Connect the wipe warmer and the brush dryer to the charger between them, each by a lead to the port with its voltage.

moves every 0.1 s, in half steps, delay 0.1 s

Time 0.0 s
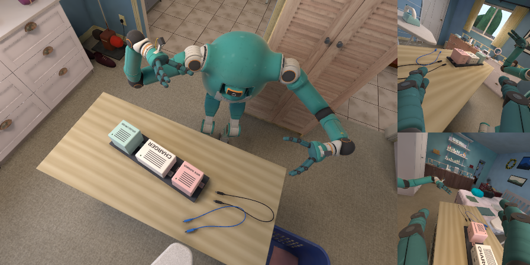C562 R494640383575513435443461427126t500425646i512574647m488574647e434704436 L613687326402514485480460590126t500575645i512426647m488426647e690713398

hold
R501494502 L500492500
R501478504e506484484 L500476500498500501500e493488498
R499458504498500501500e510468476 L501456502e487472498
R499448502e511456480 L501444502e487458498
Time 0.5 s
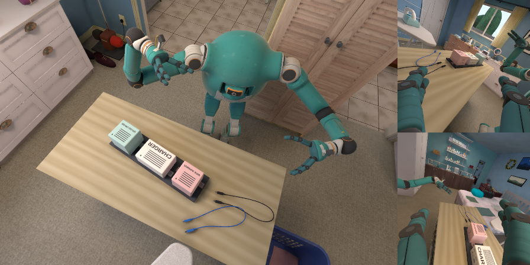C562 R494635384575513435444461427126t500425646i512574647m488574647e435699433 L613681326402514485481461590126t500575645i512426647m488426647e689710398

R501446502498500501500e508452485 L499444502500500500500e489454499
R501448502e508452491 L500448500e492454500
R500460500e510462497 L500462500e490458503
R499474496502500499500e515474500 L499478498e488464508
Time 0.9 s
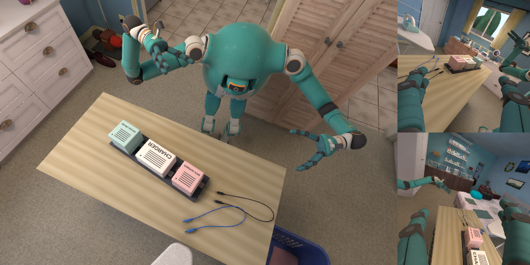C562 R494624384575512435444460428126t500425646i512574647m488574647e436689431 L613670326402514485481461590126t500575645i512426647m488426647e686700398

R500492492504500499500e516490504 L499496496502500499500e488476510
R500504492e509500503 L499510498e494492506
Re502504499 L500510500502500499500e498502501
L500498500
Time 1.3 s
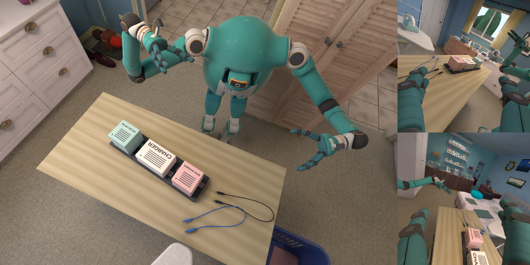C562 R494623383575513435444462427126t500425646i512574647m488574647e439689431 L613670326402514485481460590126t500575645i512426647m488426647e685697399

hold
hold
hold
hold
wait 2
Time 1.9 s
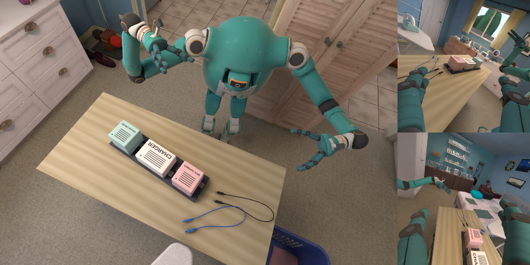C562 R494623383575513435444461427126t500425646i512574647m488574647e439688431 L613670326402514485481460590126t500575645i512426647m488426647e685697399

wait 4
R498500488502500499500t500501500i500499500m500499500 L494502500506498498500t500498500i500502500m500502500
R498500471506502498500t500505500i500495500m500495500 L485504498513496496500t500490500i500510500m500510500
R496500451513504494500 L482504497521494494500t500488500i500512500m500512500
R494502439522506491500t500504500i500496500m500496500 L482504497528490489500t500489500i500511500m500511500
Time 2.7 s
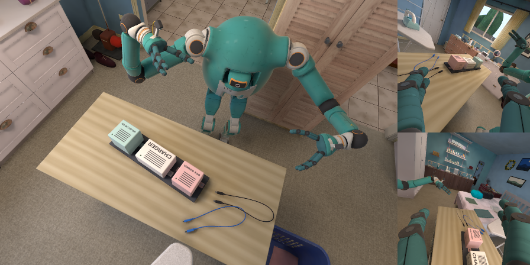C562 R493623379575514435443464426126t500428646i512570647m488570647e438687430 L611670325403517484478455586120t500569646i512432647m488432647e686695398

R494502439528508487500t500504500i500496500m500496500 L483504499534488488500t500492500i500511500m500511500
R496500447531512486500i500496500m500496500 L485504498534486490500t500493500i500511500m500511500
R496502453533514486500t500503500i500496500m500496500 L485502498533486490500t500494500i500511500m500511500
R497502455533514484500t500503500i500496500m500496500 L485502498533484490500t500494500i500511500m500511500
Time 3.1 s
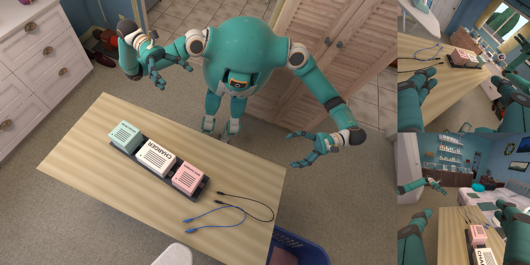C562 R492624366572522434435486425115t500433646i512565647m488565647e435678430 L607672325406529481466438570096t500558646i512446647m488446647e689688397

R496504453533514484500i500496500m500496500 L485504498533482490500t500494499i500511496m500511496
R494504454531514484500t500503500 L485504498533482490500t500493499i500511492m500511492
R495504456531514484500t500503499i500497499m500497499 L485504498531482491500t500492500i500512487m500512487
R497504455531516484500t500503499i500497499m500497499 L485502498529480491500t500491497i500512487m500512487
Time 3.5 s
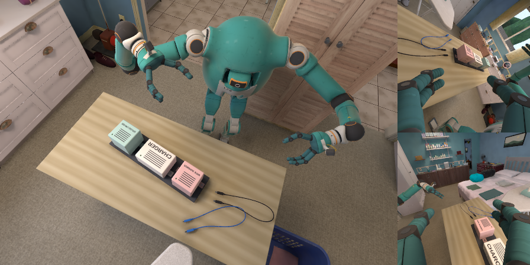C562 R491625356568530433428512432108t500436646i512561647m488561647e433670430 L604673324412541478453426548074t500551645i512460642m488460642e692679395

R497504455531518484500t500503500i500496500m500496500 L483502499529478491500t500491494i500511491m500511491
R497506455529518485500t500504500i500495500m500495500 L483504499529478491500t500491491i500511496m500511496
R497508455529518485500t500504500i500494500m500494500 L485504498529476491500t500489488i500510499m500510499
R497508455529518485500t500504500 L485502498529476493500t500489489i500506499m500506499
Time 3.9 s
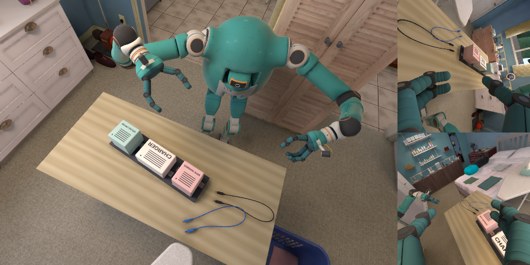C562 R490626346563538432423535447099t500440646i512556647m488556647e432660429 L601674324419552474442422523049t500539639i512473631m488473631e692672392

R497508455529520485500t500503500i500495500m500495500e505466482 L485502498527474494500t500491493i500506500m500506500
R497510455526522484500t500503500i500495500m500495500 L483504499525474492500t500493497
R497510455526522484500t500503500i500495500m500495500 L483504499525472492500t500494499i500503500m500503500
R497512455526522484500t500504500i500495500m500495500 L483506499525472494500t500495500
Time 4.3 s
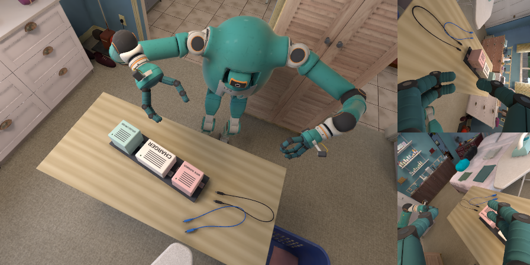C562 R489629336558545432422554469089t500444645i512550646m488550646e434653424 L597675323427562470436423495031t500528629i512480631m488480631e690665388

R497512455527522486500t500504500i500495500m500495500 L483504499524470495500
R497514455526524484500t500505500i500495500m500495500 L483504499522470496500t500495499i500503499m500503499
R497514457524526484500t500504500i500495500m500495500 L485502498522470496500t500497500i500500499m500500499
R495516457523526485500t500504500i500495500m500495500 L483504499522468496500t500497499i500502499m500502499
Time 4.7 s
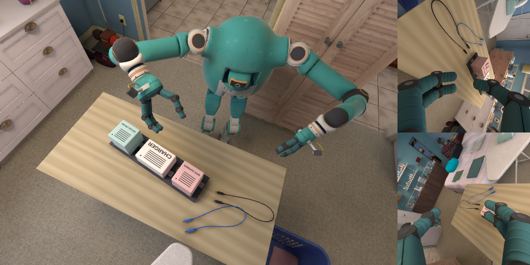C562 R488632326552552433426567495079t500449645i512545646m488545646e437650417 L594676323437570466438429468024t500523629i512482630m488482630e686662383

R497516457523524485500t500504500i500495500m500495500 L483504499519468494500t500494498i500504498m500504498
R498520459523526485500t500504500i500495500m500495500 L483504499517468495500t500499501i500499501m500499501
R498520459523528485500t500504500i500495500m500495500 L483504499516466497500t500500501i500498501m500498501
R496522459523528485500t500504500i500495500m500495500 L483504499516464497500
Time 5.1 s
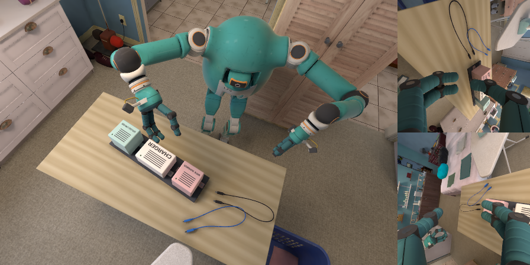C562 R487636317545559433436574521069t500453645i512539646m488539646e440648410 L591677323448577463446437444019t500519629i512483630m488483630e681659378

R497526461521528485500t500505500i500495500m500495500 L483504499516464497500
R497530463521528485500t500505500i500495500m500495500 L482504497514464498500
R499534469518528484500t500505500i500495500m500495500 L482504497511464497500
R498536473518530484500t500505500i500495500m500495500 L483504499510464497500
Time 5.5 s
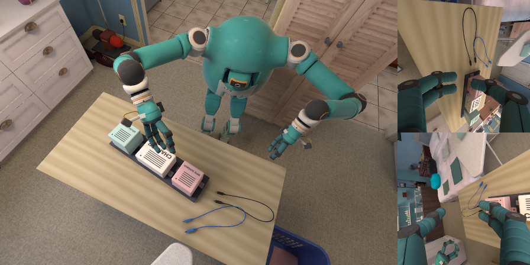C562 R487642309538565434451575545058t500459645i512534646m488534646e444648404 L587678322460582459463445425022t500520630i512481631m488481631e674657372

R499540482519532486500t500505500i500495500m500495500 L483504499510464499500
R501542489517532487500t500505500i500495500m500495500 L483506499508464500500
R502544499516530485500t500505500i500495500m500495500 L483506499506464498500
R501544510516530485500t500505500i500495500m500495500 L480506498506464498500
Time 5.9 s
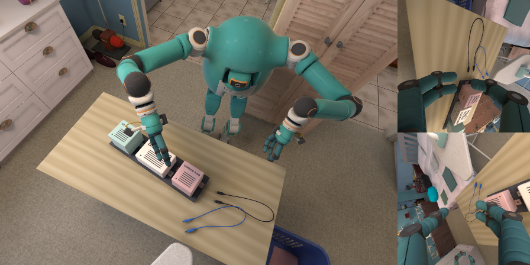C562 R486651305530569435473572564047t500464645i512528646m488528646e445650403 L584679322473585455484450415022t500520630i512481631m488481631e665656367

R502540520514532485500t500505500i500495500m500495500 L480506498504472501500
R504540526514534485500t500505500i500495500m500495500 L483504499502484499500
R505534530512534486500t500505500i500495500m500495500 L492504500500492500500
R504532534512532486500t500505500i500495500m500495500 L496500499500498500500
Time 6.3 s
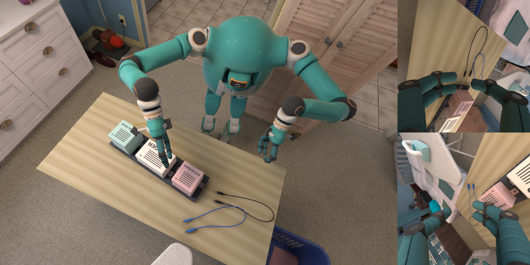C562 R487660310522573436498566575036t500470645i512523646m488523646e442652406 L580681321481587454499453412022t500520630i512481631m488481631e659656364

R505530536512534486500t500505500i500495500m500495500
R505526536512534486500t500505500i500495500m500495500
R505526538510534486500t500505500i500495500m500495500
R506524540509534487500t500505500i500495500m500495500
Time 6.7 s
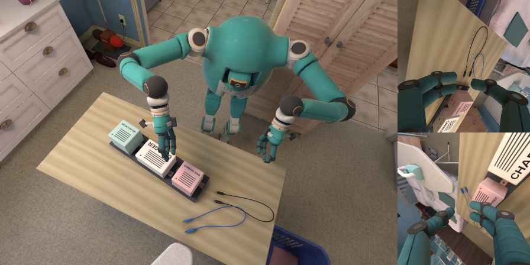C562 R488666318514577438524559577024t500476645i512517646m488517646e440652411 L580681321481587454500453412022t500520630i512481631m488481631e659655364

R504524541509534487500t500505500i500495500m500495500
R504522541509536487500t500505500i500495500m500495500
R505520543509536487500t500505500i500495500m500495500
R506520542506536486500t500505500i500495500m500495500
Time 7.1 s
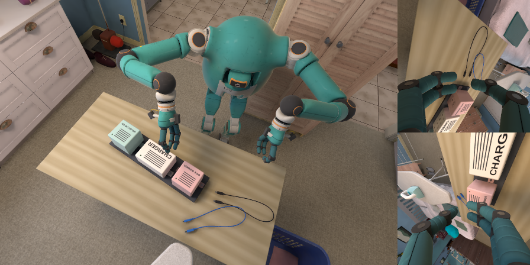C562 R488671327505579439549551571013t500482645i512512647m488512647e438652414 L580680321481587454500453412022t500520630i512481631m488481631e659656364

R506520542504536486500t500505500i500495500m500495500
R505518543505536488500t500505500i500495500m500495500
R505518544505536488500t500505500i500496500m500496500
R506518546503536489500t500505500i500497500m500497500
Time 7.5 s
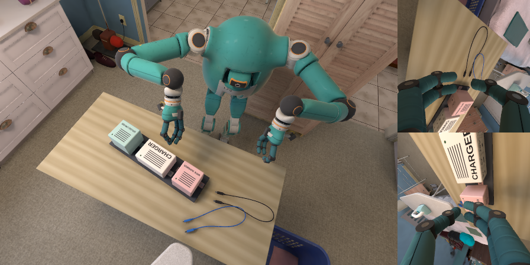C562 R489676336496581442571543556002t500487645i512506647m488506647e437652416 L580680321481587454500453412022t500520630i512481631m488481631e659656364

R506520555501532489500t500505500
R506520561500526492500t500505500
R506518553500516494500t500503499i500497499m500497499
R505512536501508498500t500511494i500490495m500490495
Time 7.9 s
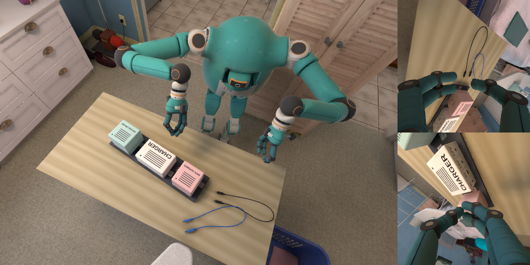C562 R491680348489582443584538538000t500493646i512504647m488504647e435652420 L580680321481587454500453412022t500520630i512481631m488481631e659656364

R501506518t500518489i500485492m500485492
Rt500522486i500482490m500482490
Rt500515492i500489494m500489494
Rt500507496i500494497m500494497
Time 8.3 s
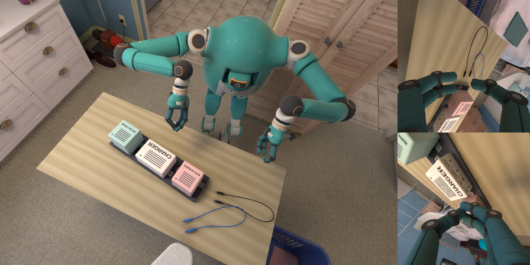C562 R491681352488582444585537537000t500497643i512501645m488501645e435651421 L580681321481587454500453412022t500520630i512481631m488481631e659656364

Rt500500499i500499500m500499500 B501500499
Rt500498501i500502501m500502501 B509499491
B524498477
B539496462
B549495453
